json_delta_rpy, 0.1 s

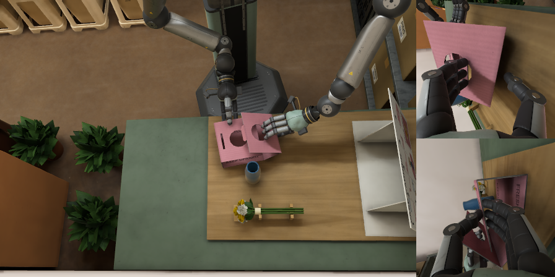R 446 -133 908, 97 -15 -20, -19 6 -98, 0, tips 0 -13 146, 23 2 144, 0 4 146, -23 5 146. L 529 12 897, -1 -79 -61, 2 61 -79, 70, tips 0 44 145, 23 -40 146, 0 -43 147, -23 -41 147. Base. Camera 980 -184 2176, -36 -3 -93, 21 97 -11

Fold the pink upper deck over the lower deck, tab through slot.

{"left": {"position": {"x": -0.3, "y": -2.8, "z": 0.7}, "rotation": {"roll": 0.5, "pitch": 0.1, "yaw": 0.0}, "grip": 0.56, "index": {"index_x": 0.0, "index_y": -1.4, "index_z": 0.2}}}
